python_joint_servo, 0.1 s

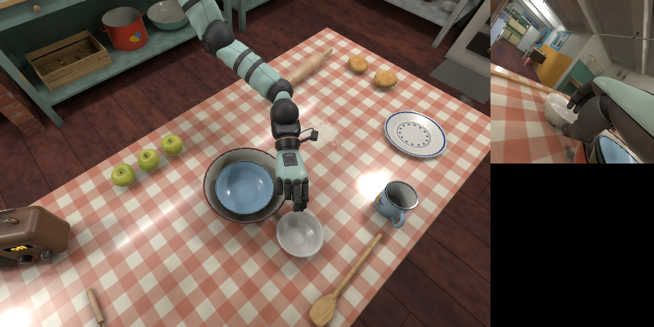R joints -6 33 53 42 -17 3, 716 -111 71, 44 -34 -83, 66 -50 55, 28, tips 15 26 124, 22 69 125, 5 69 125, -11 40 66, -27 38 59. Torso joints 586. Base. Camera 841 -397 717, -40 35 -85, 66 75 0
arm.servo_j([-0.105, 0.582, 0.923, 0.741, -0.290, 0.047])
arm.gripper.move(0.028)
arm.move_thumb(0.015, 0.026, 0.124)
arm.move_index(0.022, 0.069, 0.125)
arm.move_middle(0.005, 0.069, 0.125)
arm.move_ring(-0.011, 0.040, 0.066)
arm.move_little(-0.027, 0.038, 0.059)
torso.move(0.586)
base.move(0.000, 0.000, 0.000)

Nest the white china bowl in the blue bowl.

arm.servo_j([-0.092, 0.616, 0.818, 0.714, -0.236, 0.095])
arm.gripper.move(0.024)
arm.move_thumb(0.016, 0.031, 0.123)
arm.move_index(0.022, 0.066, 0.125)
arm.move_middle(0.005, 0.066, 0.124)
arm.move_ring(-0.011, 0.040, 0.065)
arm.move_little(-0.027, 0.038, 0.058)
